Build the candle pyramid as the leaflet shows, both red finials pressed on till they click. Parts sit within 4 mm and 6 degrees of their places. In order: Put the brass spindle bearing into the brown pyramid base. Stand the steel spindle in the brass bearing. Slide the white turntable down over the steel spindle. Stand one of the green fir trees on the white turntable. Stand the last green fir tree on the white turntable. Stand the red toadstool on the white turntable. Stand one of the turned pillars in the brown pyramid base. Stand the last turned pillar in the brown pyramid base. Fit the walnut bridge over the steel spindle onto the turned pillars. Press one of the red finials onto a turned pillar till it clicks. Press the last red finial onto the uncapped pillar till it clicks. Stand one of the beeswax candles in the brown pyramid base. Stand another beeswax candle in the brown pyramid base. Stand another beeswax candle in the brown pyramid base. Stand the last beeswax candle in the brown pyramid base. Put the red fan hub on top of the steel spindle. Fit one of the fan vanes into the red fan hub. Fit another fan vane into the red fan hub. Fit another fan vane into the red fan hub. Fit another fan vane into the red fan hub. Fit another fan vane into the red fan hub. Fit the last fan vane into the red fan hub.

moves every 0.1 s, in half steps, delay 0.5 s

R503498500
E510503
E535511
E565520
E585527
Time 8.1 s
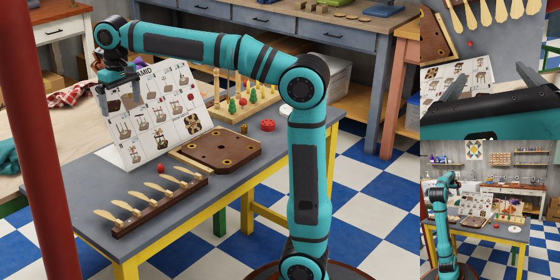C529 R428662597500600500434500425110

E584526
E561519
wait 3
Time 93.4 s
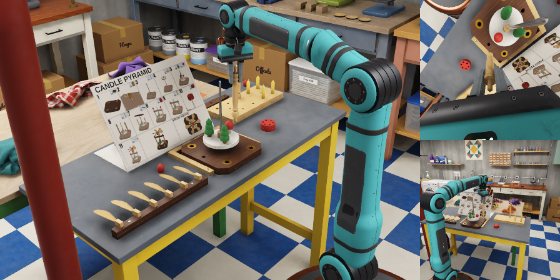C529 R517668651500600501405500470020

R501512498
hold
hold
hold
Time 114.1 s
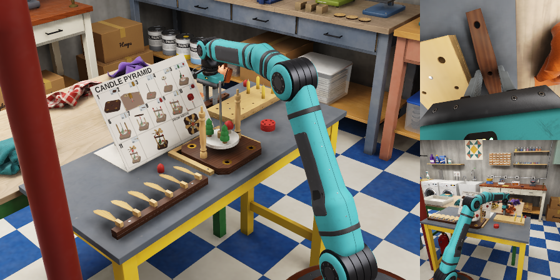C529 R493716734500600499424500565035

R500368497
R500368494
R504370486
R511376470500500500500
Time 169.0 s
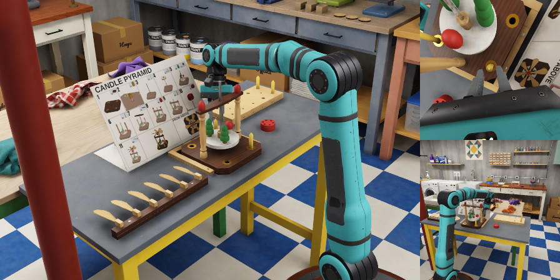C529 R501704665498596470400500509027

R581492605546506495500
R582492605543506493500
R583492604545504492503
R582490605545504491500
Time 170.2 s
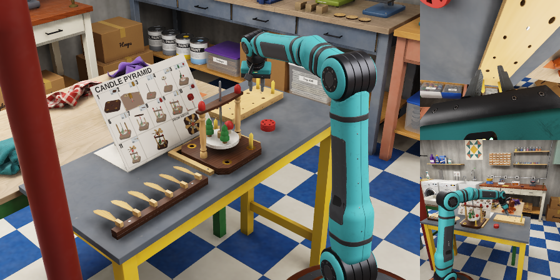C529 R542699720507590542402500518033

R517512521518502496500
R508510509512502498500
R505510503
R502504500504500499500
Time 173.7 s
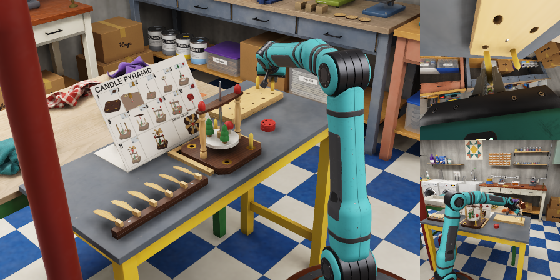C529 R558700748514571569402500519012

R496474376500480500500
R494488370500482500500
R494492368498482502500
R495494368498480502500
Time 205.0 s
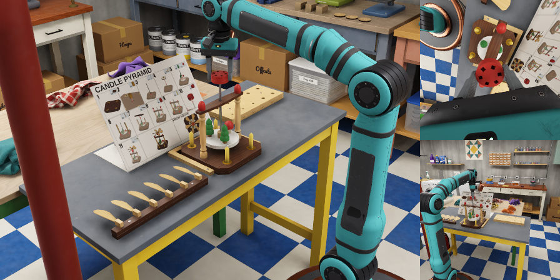C529 R503656634500600500402500519055

R502502500500500500513
hold
hold
R502496498
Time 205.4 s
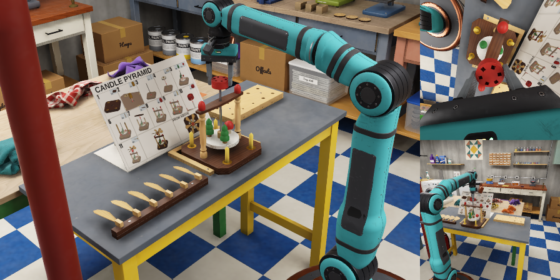C529 R503659634500600500402500519055

R502492498
R502474498
R502454498
R502442500500498500500
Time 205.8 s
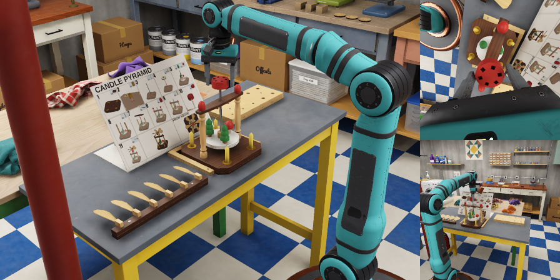C529 R503660634500600499402500519068

R500444498500494500500
R493458487500490500500
R482472471502486500496
R466496443502482500500
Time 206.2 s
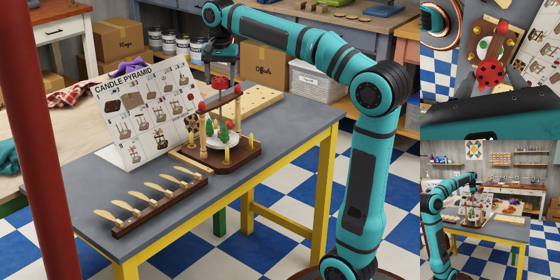C529 R503658634500600500402500519068

R451518422502478500493
R441536406502476500500
R439544402502474502500
R439548402500476502497
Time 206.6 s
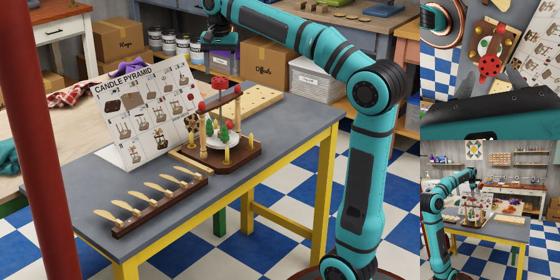C529 R501648632500600500401500514068

R439550403500476502494
R437550403500476502500
R438550402500476502497
R438548401500476502500
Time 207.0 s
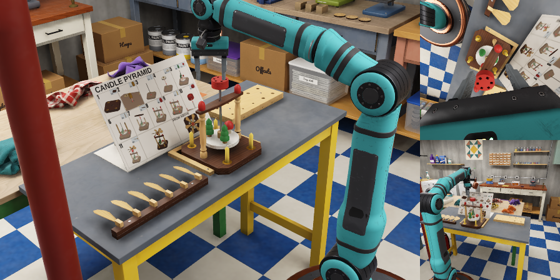C529 R493652619500600502400500501061

R439548403502476502497
R438548404502476502500
R440550403500476500497
R437550403499476502500
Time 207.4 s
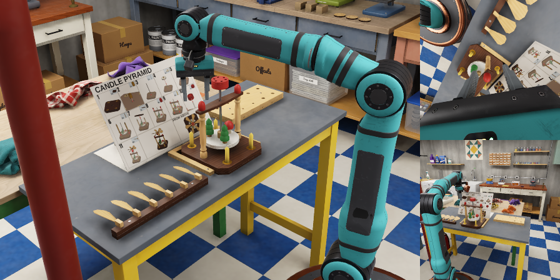C529 R480663599500600503401500484052

R437550403499476502497
R438548402501476503500
R439550403501476503497
R437550402499476502500
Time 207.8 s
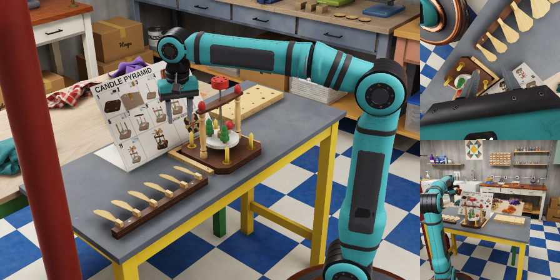C529 R470671584499600504404500470046

R438548403499476502497
R437548405499476502500
R438550403501476503500
R438552405501476503500
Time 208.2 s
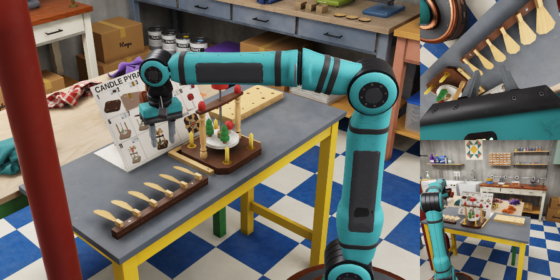C529 R458680566498600505410500456040

R440552406500476503496
R448550418499478502500
R459546434499480502500
R474538457499486501500
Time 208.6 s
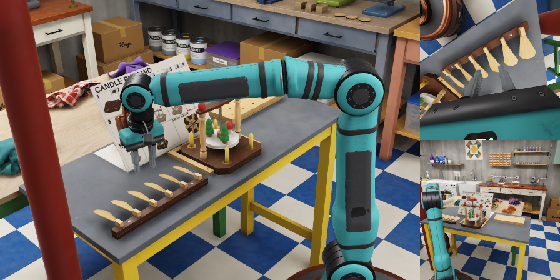C529 R445691546497600505419500441037

R486530475500490503500
R493520487501494501500
R497514494500496500500
hold
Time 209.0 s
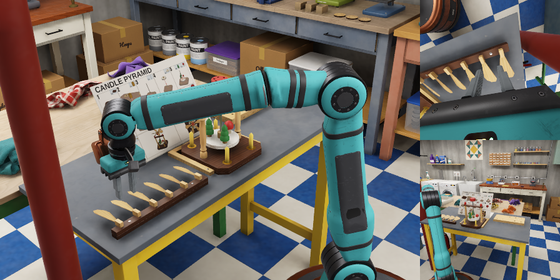C529 R435699532496600505427500431033

hold
R503498500
hold
hold
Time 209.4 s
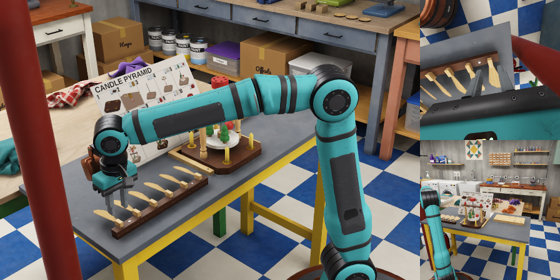C529 R432705527495600505432500427033

hold
hold
R504496502
hold
hold
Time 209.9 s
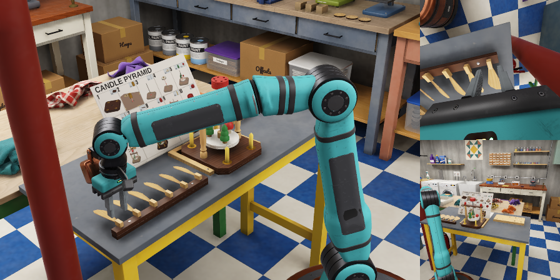C529 R432706527495600505432500426033

hold
R501516501499500501500
R500534503497500500500
R501544504
R501538504
R501526501
R501516501
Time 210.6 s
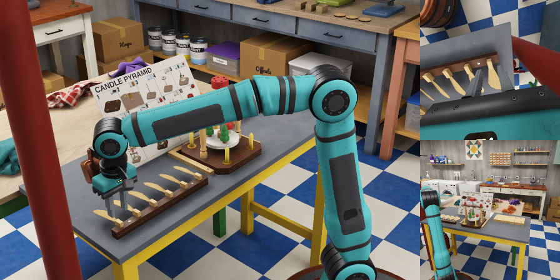C529 R432708527495600504432500426033

R503508500
hold
hold
R503496500500500500467
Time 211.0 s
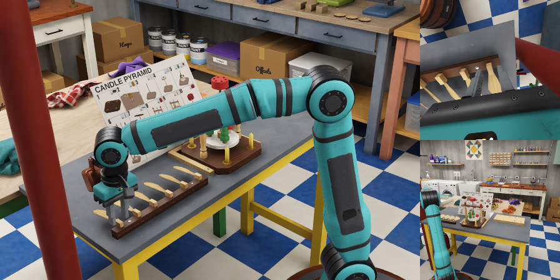C529 R432714528495600503432499426033

hold
hold
hold
R501494501
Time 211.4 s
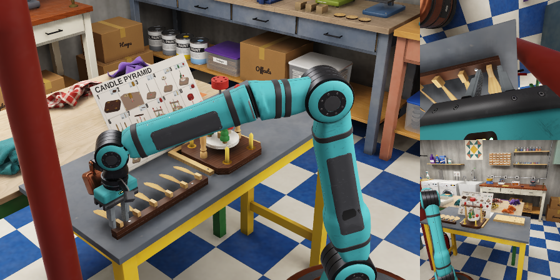C529 R432716528495600503432499426033

R501476501
R503456500
R504440502501504501500
R503440503501510501500
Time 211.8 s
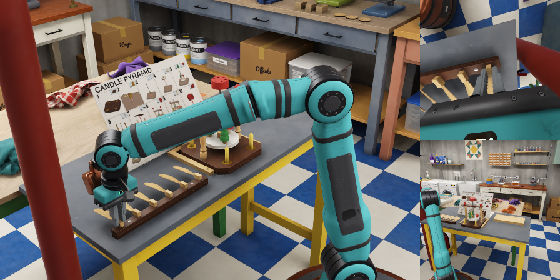C529 R432715528496600503432499426011

R504448504500514500500
R507456510500520500500
R520456522500528500500
R533450538500536500500
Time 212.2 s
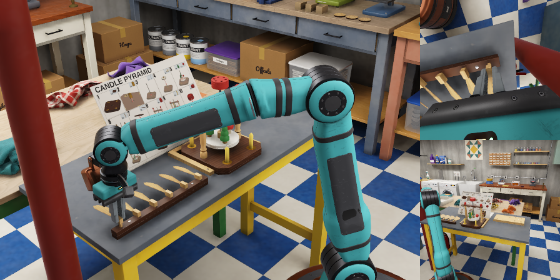C529 R432710528495600503432499427011

R543448554500542500500
R550450564501544498500
R553454569501546498500
R553454570501546498500
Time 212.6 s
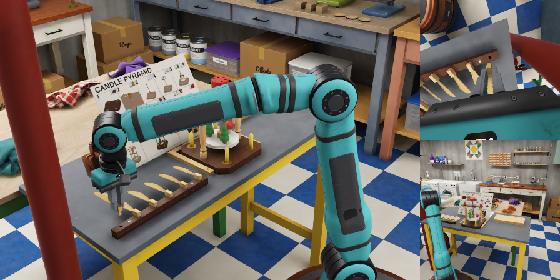C529 R433701530496600504423499436011

R555456568501546498500
R554456568503544499500
R554456569502544499500
R553456570502544500500
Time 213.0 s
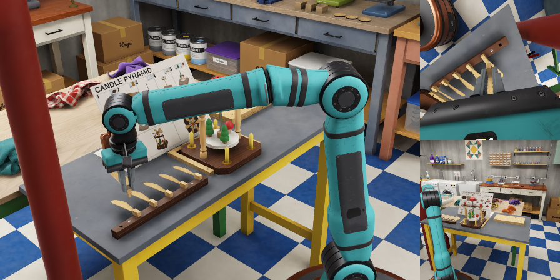C529 R441692541497600505409500459011

R553456570500546500500
R554456569500546500500
R555454569502546498500
R555456569502546498500
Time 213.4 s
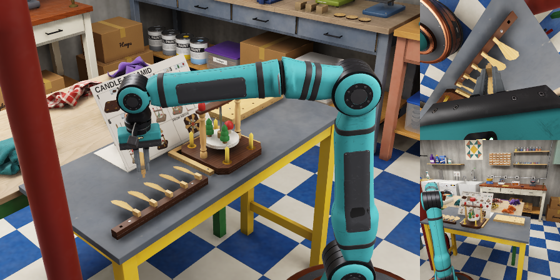C529 R450685553499600506401500487011

R554456568502544498500
R554456569502544500500
R554456569502544499500
R554454569502546499500
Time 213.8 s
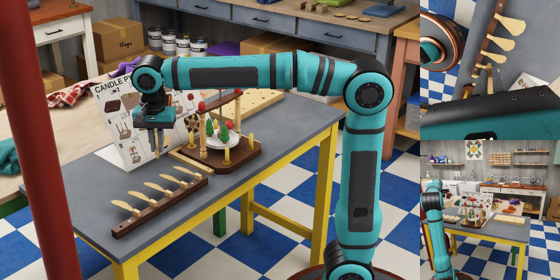C529 R461676568501600506402500520011

R553454568502546499500
R554456568502546499500
R552456568500546500500
R552456568500546500500
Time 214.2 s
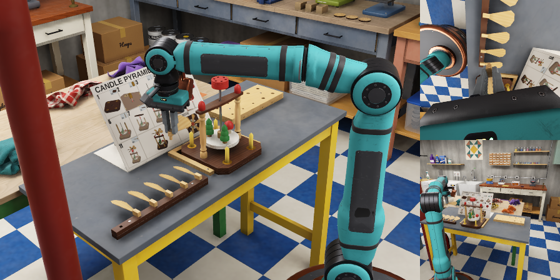C529 R470669579503600506410500544011

R553456568501544499500
R554456568501544499500
R553456568501544498500
R553456568501546498500
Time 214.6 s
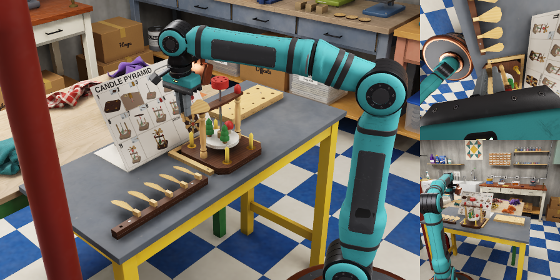C529 R479661592505600504427500568011

R553456568503546499500
R552456567503546499500
R552456568502546501500
R552458567500544500500
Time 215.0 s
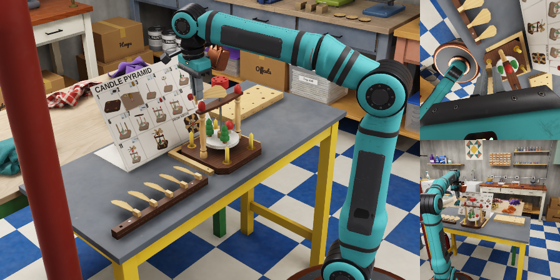C529 R488654604506600503450501586011

R552458568500544500500
R550462565500544498500
R543472556502544498500
R535486545502538498500
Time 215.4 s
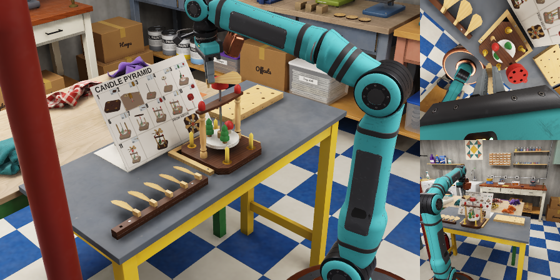C529 R498646617507600502477500597011

R524504527502530500500
R514518513500520500500
R505530503500512500500
R502532500
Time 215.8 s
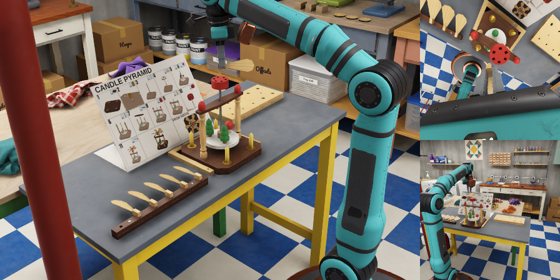C529 R507639629507600499506500600011

R502526500
R502518498
hold
hold
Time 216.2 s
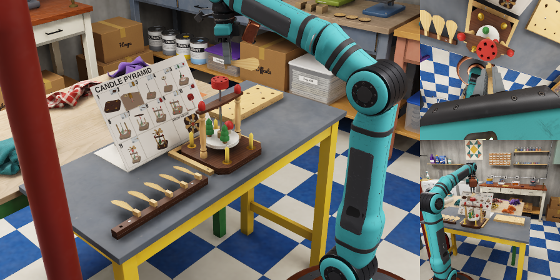C529 R510642633507600499521500598011

hold
hold
hold
hold
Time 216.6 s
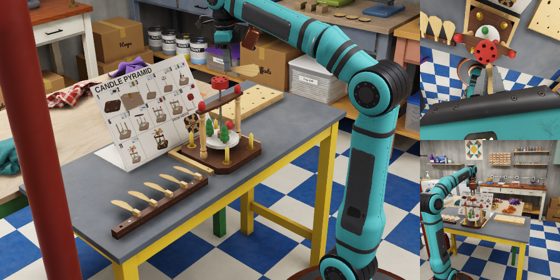C529 R510646633507600499521500598011

hold
R502500498
hold
hold
R502498498
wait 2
R500508498
R499516496500498500500
R499520496
R502514498
R502508498
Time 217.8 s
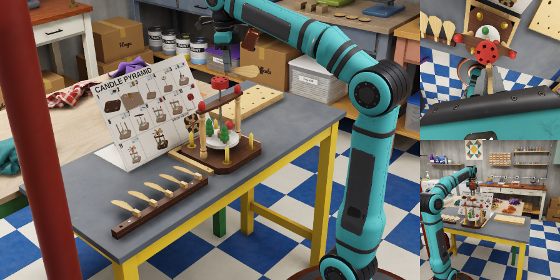C529 R509646633507600499521500598011

hold
hold
hold
R502504500
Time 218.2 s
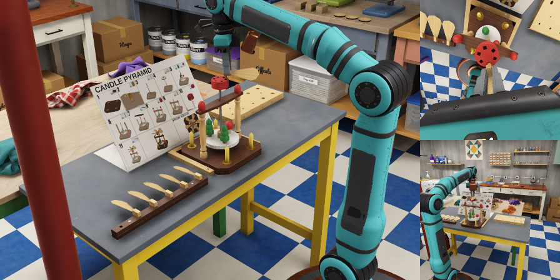C529 R509649632507600499520500598011

R500510500
R500512500502498500500
R502508500
hold
